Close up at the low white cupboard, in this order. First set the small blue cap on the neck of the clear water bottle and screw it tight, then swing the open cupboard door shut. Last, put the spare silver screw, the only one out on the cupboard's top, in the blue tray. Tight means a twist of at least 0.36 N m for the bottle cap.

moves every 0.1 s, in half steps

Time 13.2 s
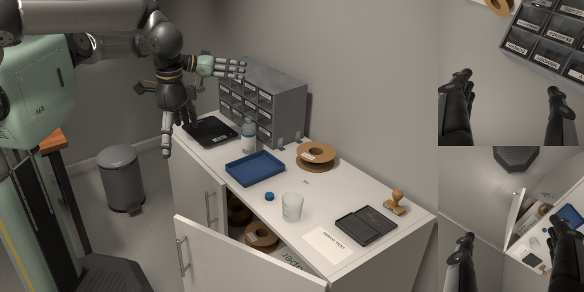C532 R466617454500600500522500598126t500425645i523574647m500574647r477574647e398535418 L503626576594529518471540587126t500576645i523426647m500426647r477426647e407618635

R496506503504506497500 L503500490501500503500t500499500i500501500m500501500r500501500
R496514507506512494500t500504500i500496500m500496500r500496500 L508506481502502505500t500496500i500504500m500504500r500504500
R497526514511520488500t500507500i500493500m500493500r500493500 L518516467502502508500t500493500i500507500m500507500r500507500
R494536520517528484500t500510500i500490500m500490500r500490500 L526520455506502510500t500490500i500509500m500509500r500509500e559584416
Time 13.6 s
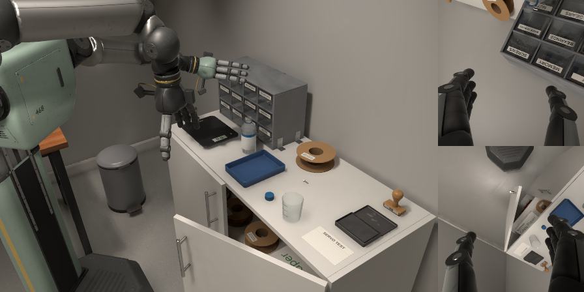C532 R466621456505600504530494595123t500429645i523569647m500569647r477569647e398538412 L505628572593532517471538588123t500572645i523431647m500431647r477431647e413626628

R494536520519530485500t500510500i500490500m500490500r500490500 L528520452508504511500t500489500i500510500m500510500r500510500e545614390
R494532520520528488500t500509499i500490499m500490499r500490499 L524520456505504512500t500491500i500511500m500511500r500511500e525614389
R493530521519528490500t500507499i500490499m500490499r500490499 L521524461505502512500t500493500i500511500m500511500r500511500e517580405
R493536526522530489500t500506500i500490500m500490500r500490500 L525522457507504513500t500494500i500511500m500511500r500511500e520546420
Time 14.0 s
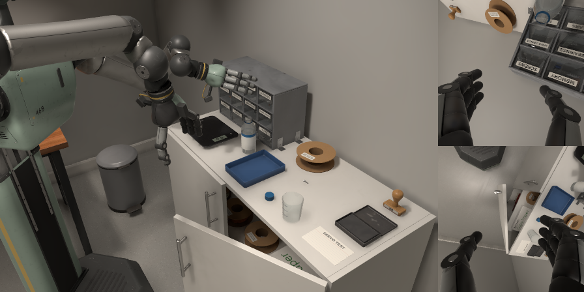C532 R465629461516597516549478584098t500440645i523556646m500556646r477556646e397546400 L512634563590540516470531590099t500560646i523444647m500444647r477444647e419648606

R494542528525532486500t500506500i500495500m500495500r500495500 L530524448507504513500t500494500i500511500m500511500r500511500e524524438
R494544528529534488500t500507500i500494500m500494500r500494500 L532526445507504513500t500493500i500511500m500511500r500511500e525508454
R493544526531534489500t500509500i500495500m500495500r500495500 L531526446506506514500t500492499i500511500m500511500r500511500e524498463
R493544526530534491500t500501500i500499500m500499500r500499500 L531524451506506514500t500491499i500511500m500511500r500511500e525492470
